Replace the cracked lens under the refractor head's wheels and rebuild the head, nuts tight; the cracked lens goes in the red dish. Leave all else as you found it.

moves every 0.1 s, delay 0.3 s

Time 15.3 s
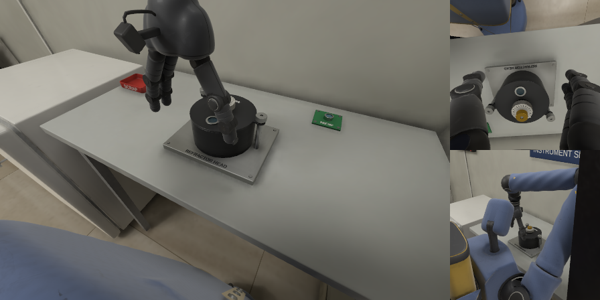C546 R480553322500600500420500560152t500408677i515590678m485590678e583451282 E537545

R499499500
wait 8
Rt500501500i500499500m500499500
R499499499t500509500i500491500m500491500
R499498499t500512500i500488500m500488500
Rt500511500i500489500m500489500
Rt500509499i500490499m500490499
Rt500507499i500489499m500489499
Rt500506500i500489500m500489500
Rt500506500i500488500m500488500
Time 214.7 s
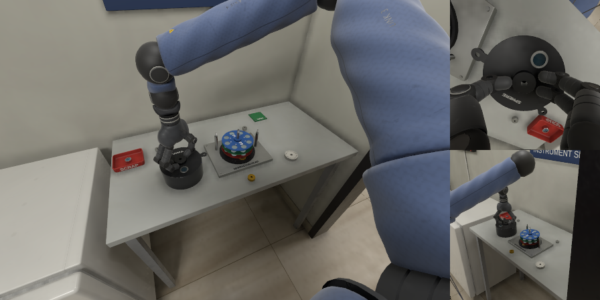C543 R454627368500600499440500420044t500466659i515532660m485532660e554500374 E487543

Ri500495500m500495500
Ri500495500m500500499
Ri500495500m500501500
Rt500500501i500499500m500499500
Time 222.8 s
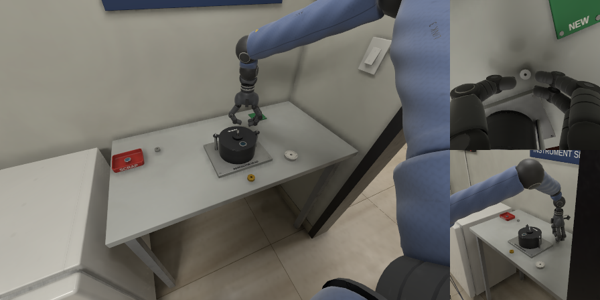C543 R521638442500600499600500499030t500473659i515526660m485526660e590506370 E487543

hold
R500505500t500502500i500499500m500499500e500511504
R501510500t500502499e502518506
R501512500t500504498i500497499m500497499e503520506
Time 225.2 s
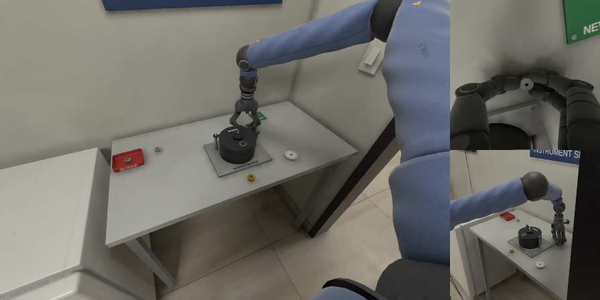C543 R521645443500600500600500501013t500481658i515516660m485517660e594515372 E487543

R501474495500490500500e505496497
R501463490500482500500e505482492
R503457480500477499500
R506458472500475499500
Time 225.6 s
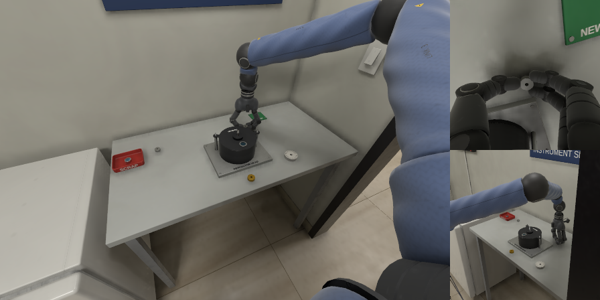C543 R522641442500600500600500507013t500481658i515516660m485517660e596515371 E487543

R508463465499474500500
R509467461499474500500
R509469459499474500500
R509472458499474500500
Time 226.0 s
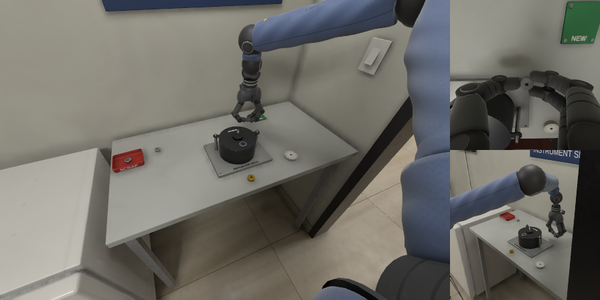C543 R524624433500600501591500541013t500481658i515516660m485517660e604503363 E487543

R509480456498474500500e521485479
R509490458498476499500
R505504473499482499500
R502515488499489500500
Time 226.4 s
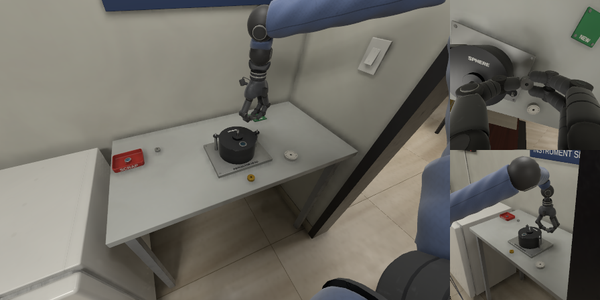C543 R528611416499600501568500573013t500481658i515516660m485517660e615494353 E487543

R500513497499495500500
R499504499499499500500
hold
hold
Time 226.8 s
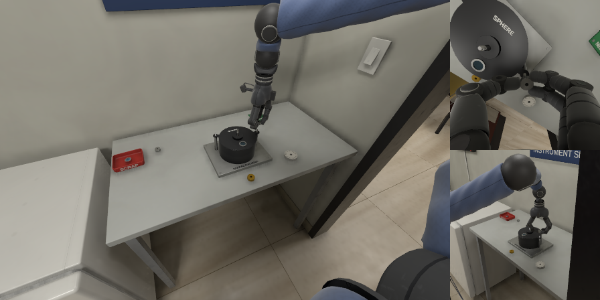C543 R530614406500600500549500587013t500481658i515516660m485517660e618495352 E487543

hold
hold
R499500499
R499502498
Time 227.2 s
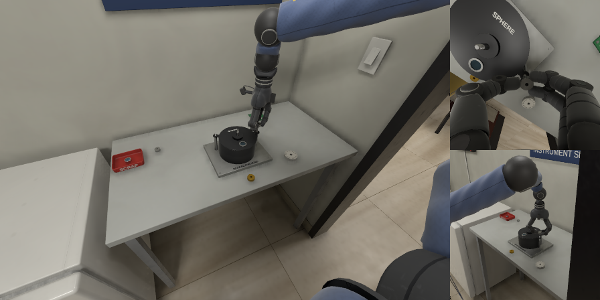C543 R530614406500600500549500587013t500481658i515516660m485517660e618495352 E487543

R499504497
R498504497m500493496
R498504498
R499504498
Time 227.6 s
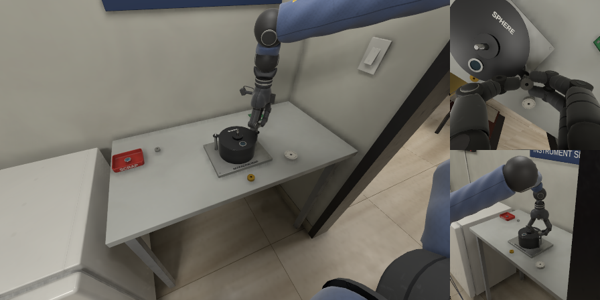C543 R530616406500600500549500587013t500481658i515516660m485517660e618496352 E487543

R499504499
R499504499
R499504499
R499504499
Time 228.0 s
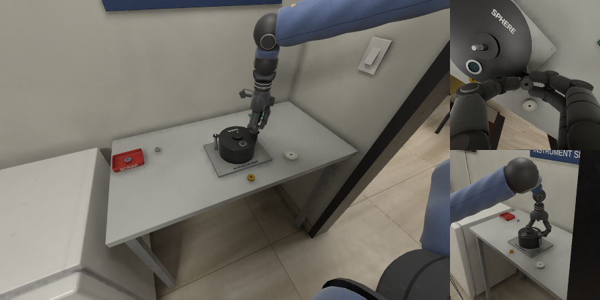C543 R529618405500600500549500587013t500481658i515516660m485517660e617497353 E487543

hold
R499499499
hold
hold
